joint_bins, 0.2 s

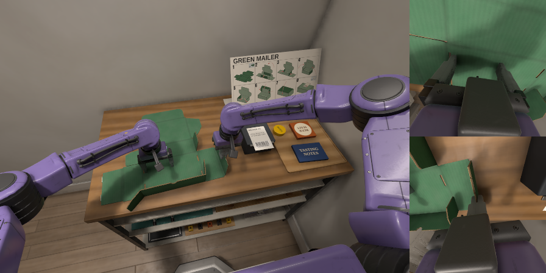R joints 105 35 48 96 -59 -62 65, 506 -170 842, 0 8 -100, 5 -100 -8, 2. L joints 74 23 83 76 -76 -87 85, 537 85 795, 1 0 -100, 5 -100 0, 94. Torso joints 769. Base. Head -12 52. Camera 119 -15 1478, 60 -13 -79, -21 -98 0

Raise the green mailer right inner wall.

135 129 128 136 123 127 136 0 128 128 128 129 128 128 128 255 127 128 128 128 128 128
